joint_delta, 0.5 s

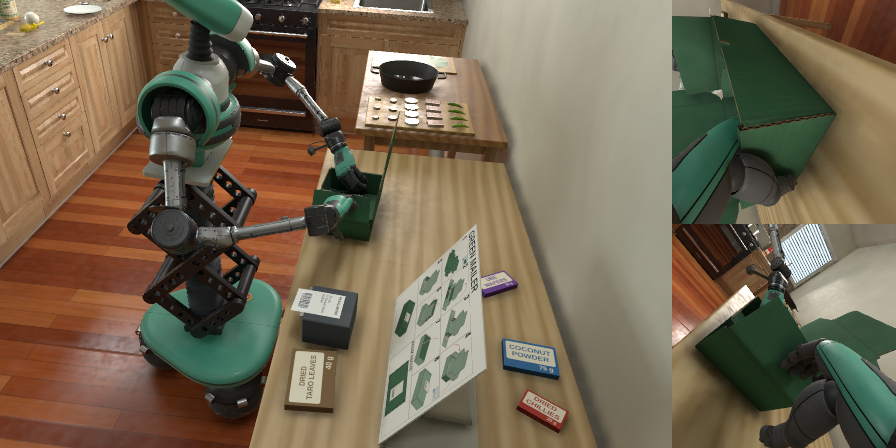R joints 11 47 -7 103 107 -66 -87, 458 -197 100, 34 42 -84, -1 90 44, 72, tips 15 3 124, 21 90 125, 4 91 125, -13 91 122, -27 90 109. L joints 53 61 -77 113 52 -25 -51, 489 132 24, 69 3 -72, 6 99 10, 6, tips 14 -36 124, 21 -57 124, 4 -57 124, -12 -65 121, -28 -57 109. Torso joints 269. Base. Camera 519 -1400 935, -5 82 -57, 99 10 5

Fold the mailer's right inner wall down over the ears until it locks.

R557472386573325587628491t500506500i500495500m500495500r500495500l500496500 L475494502482455535508494t502490497i500502499m500500500r500501500l500500500 B500500500
